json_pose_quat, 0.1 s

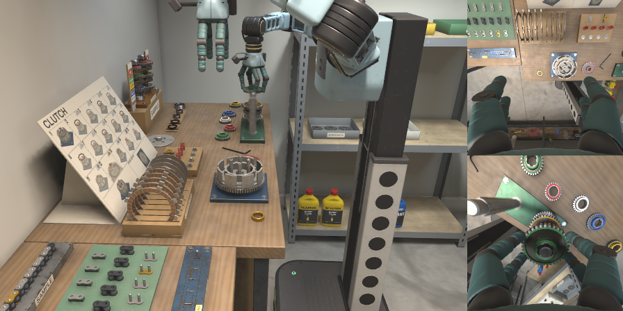R 329 -225 161, 0 0 -100, 61 -79 0, 59, tips 19 -37 130, 19 38 131, -19 38 131, -19 -37 131. L 404 380 387, 0 0 -100, 0 -100 0, 112, tips 19 66 131, 19 -66 131, -19 -66 131, -19 66 131. Base. Camera 304 1255 561, 6 -91 -42, -100 -7 0
{"right": {"position": [0.329, -0.225, 0.161], "rotation": [0.001, -0.947, -0.321, 0.000], "gripper": 0.059, "thumb": [0.019, -0.037, 0.130], "index": [0.019, 0.038, 0.131], "middle": [-0.019, 0.038, 0.131], "ring": [-0.019, -0.037, 0.131]}, "left": {"position": [0.404, 0.380, 0.387], "rotation": [0.000, -1.000, 0.000, 0.001], "gripper": 0.112, "thumb": [0.019, 0.066, 0.131], "index": [0.019, -0.066, 0.131], "middle": [-0.019, -0.066, 0.131], "ring": [-0.019, 0.066, 0.131]}, "base": [0.000, 0.000, 0.000]}

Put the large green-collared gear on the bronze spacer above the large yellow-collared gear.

{"right": {"position": [0.329, -0.225, 0.137], "gripper": 0.044, "thumb": [0.019, -0.003, 0.120], "index": [0.022, -0.016, 0.105], "middle": [-0.016, -0.016, 0.106], "ring": [-0.016, 0.016, 0.106]}, "left": {"rotation": [0.001, -1.000, 0.000, 0.001]}}
